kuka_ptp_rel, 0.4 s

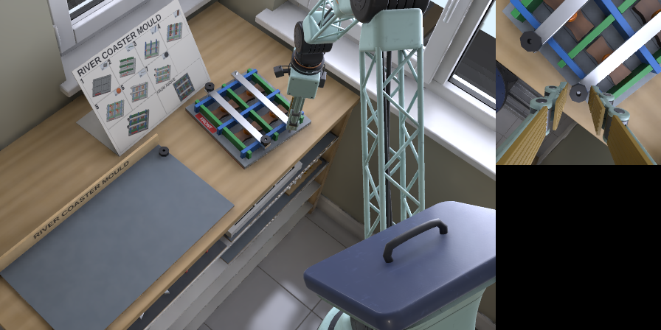R joints 39 40 110 0 30 -72, 594 -459 891, 0 0 -100, 54 -84 0, 38. Torso joints 121. Camera 72 567 2289, 30 -47 -83, -76 -65 9

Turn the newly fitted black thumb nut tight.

PTP_REL {A1 -0.11, A2 0.00, A3 -0.01, A4 -0.28, A5 0.02, A6 -35.15}
